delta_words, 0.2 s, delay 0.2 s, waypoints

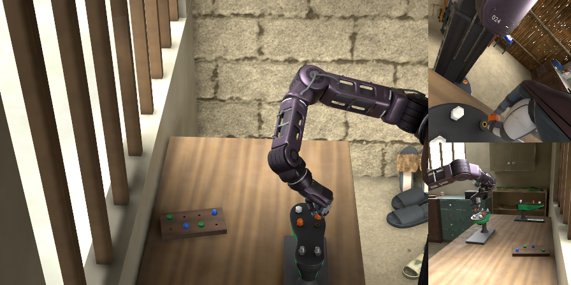R 242 1258 1399, 0 100 0, 97 0 -23, 4, tips 15 27 104, 13 50 106, 6 38 53, -8 36 47, -18 35 43. Base. Camera 1451, -1 59 81, 100 3 0

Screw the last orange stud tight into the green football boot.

R down 5 close 4t501520492i504479491r500500500l500500500 B500500500
